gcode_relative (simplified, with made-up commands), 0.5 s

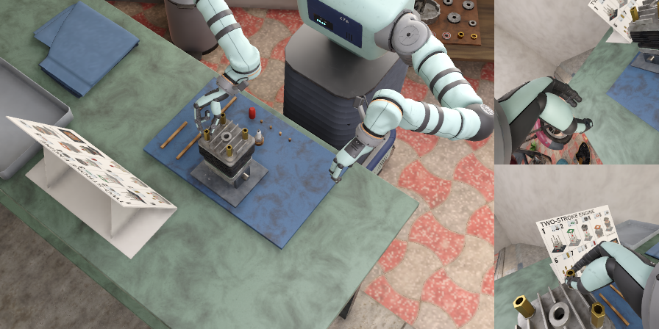R 636 -47 241, 62 45 -64, 59 -81 0, 2, tips 13 29 104, 13 48 105, 6 38 53. L 538 306 285, 0 1 -100, -99 17 0, 34, tips 13 -16 104, 17 -63 105, 4 -63 105. Base. Camera 1276 623 1719, -37 -31 -87, -62 79 -2

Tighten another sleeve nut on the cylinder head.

T1 G91 G1 X-0.5 Y1.1 Z0.0 A0.1 B0.0 C-20.6 S0.0
T2 G91 G1 X0.0 Y0.0 Z0.0 A0.0 B0.0 C0.0 S34.1
